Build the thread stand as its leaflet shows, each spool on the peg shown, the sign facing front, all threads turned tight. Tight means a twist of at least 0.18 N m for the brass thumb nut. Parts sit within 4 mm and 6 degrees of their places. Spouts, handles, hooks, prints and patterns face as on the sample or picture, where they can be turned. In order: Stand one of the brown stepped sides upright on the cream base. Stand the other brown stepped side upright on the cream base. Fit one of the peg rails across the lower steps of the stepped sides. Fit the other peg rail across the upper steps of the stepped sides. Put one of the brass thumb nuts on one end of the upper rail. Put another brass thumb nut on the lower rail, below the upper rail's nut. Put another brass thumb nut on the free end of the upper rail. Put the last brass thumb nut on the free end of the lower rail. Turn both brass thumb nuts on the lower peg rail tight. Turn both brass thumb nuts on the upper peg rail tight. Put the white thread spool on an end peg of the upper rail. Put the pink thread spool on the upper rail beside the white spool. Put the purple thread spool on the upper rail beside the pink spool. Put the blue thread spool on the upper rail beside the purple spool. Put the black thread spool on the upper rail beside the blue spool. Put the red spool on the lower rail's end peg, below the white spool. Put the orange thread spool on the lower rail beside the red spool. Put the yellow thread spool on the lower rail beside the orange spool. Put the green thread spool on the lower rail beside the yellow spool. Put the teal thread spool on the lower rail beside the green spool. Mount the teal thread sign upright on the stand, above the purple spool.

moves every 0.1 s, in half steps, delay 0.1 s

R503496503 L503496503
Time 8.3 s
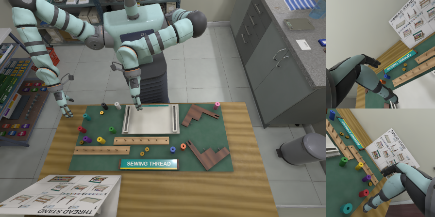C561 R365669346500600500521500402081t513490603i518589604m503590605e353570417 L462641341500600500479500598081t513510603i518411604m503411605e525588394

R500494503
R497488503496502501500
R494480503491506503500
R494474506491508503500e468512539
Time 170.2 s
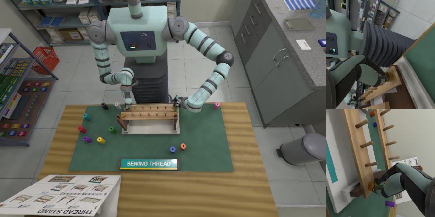C561 R429702365461590482534495406003t513528605i513551605m506537562e384701427 L506701365458590490533505406000t517467604i513450605m506464562e572644401

R493492507500416500500i500499500 L496494507500414500500t502507502
R491496508500396500500i501497499 L496498507500396500500t500506501
R491496508501386499500 L496498507500386500500t496502500e544462572
R491496505503394497500 L496496504497394500500t495498499e530450549
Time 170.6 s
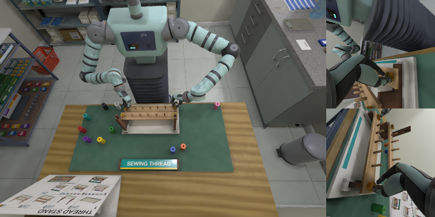C561 R429701365479590462585497447002t513529604i513550606m506537562e358688420 L506701365476591467585504447005t519475606i513450605m506464562e581641413

R490494501502416496500 L494496503497416503500t495497499
R493496498502432496500 L493496504498434504500t497497499
R496496498500438497500 L493496504500440503500e505542526
R494498500501426499500e494458470 L490498501500428500500e496612540
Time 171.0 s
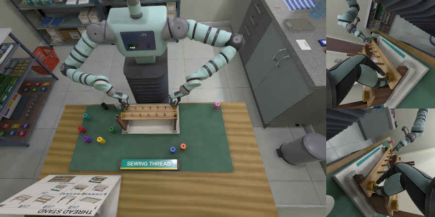C561 R428701365506591458600496507002t513529604i514550605m506537562e340667416 L505701366498591458600504505002t513472605i513450605m506464562e585634421

R493498498503406500500 L496500498499404499500e472652535
R494494497501394499500 L500496494497388500500
R496494496501390499500 L497494491497386500500
R497498494501400499500 L496496493497398497500
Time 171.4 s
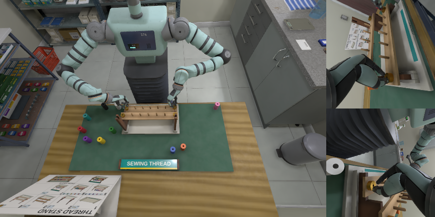C561 R428701365532591473571496570002t513529604i514550605m506537562e342659406 L505701365526591468571505570002t513471604i513451605m506464562e580662426

R499500496501420499500 L496498496499420496500
R499500499500448500500 L497498500499448496500
R500498503499478501500 L498498504
L500498506499496499500
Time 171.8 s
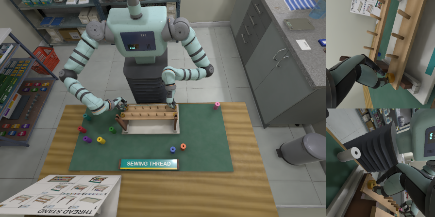C561 R428701364542590493527495596002t513529604i514550605m506537562e353657394 L505701364539591484527505596002t513471604i513451605m506464562e560685422

hold
L499498501501500499500
hold
hold
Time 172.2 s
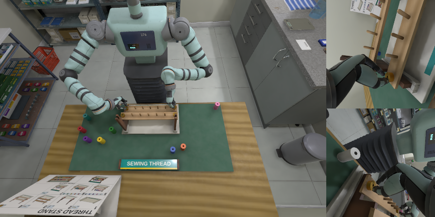C561 R428701365542590493527495596002t513529604i514550605m506537562e353657393 L505701365540591485526505596002t513471604i513451605m506464562e558686422

hold
L500498503
hold
R501496504
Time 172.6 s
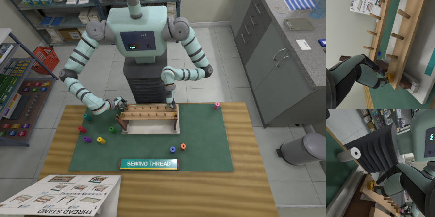C561 R428701365542591493527495596002t513529604i514550605m506537562e353657393 L505701365540591485526505596002t513471604i513451605m506464562e558686422

hold
R501498504
hold
hold
Le494508506
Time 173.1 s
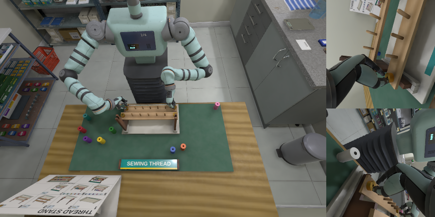C561 R428701365542591493527495596002t513529604i514550605m506537562e353657393 L505701365540591485526505596002t513471604i513451605m506464562e558686422

Le474530525
Le454548541
Le442550547
Le435548548
